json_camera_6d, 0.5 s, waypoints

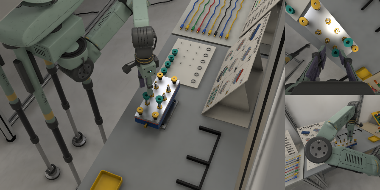R 19 -32 1370, 8 66 75, 35 69 -64, 39. Base. Camera 2029, -8 -65 -75
{"arm": {"position": [0.019, -0.032, 1.370], "rotation": [0.934, -0.310, 0.178, 0.350, 0.687, -0.637], "gripper": 0.039}, "base": [0.000, 0.000, 0.000]}

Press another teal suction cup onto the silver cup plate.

{"arm": {"position": [0.081, -0.142, 1.502], "rotation": [0.934, -0.308, 0.179, 0.349, 0.689, -0.635], "gripper": 0.039}, "base": [0.000, 0.000, 0.000]}
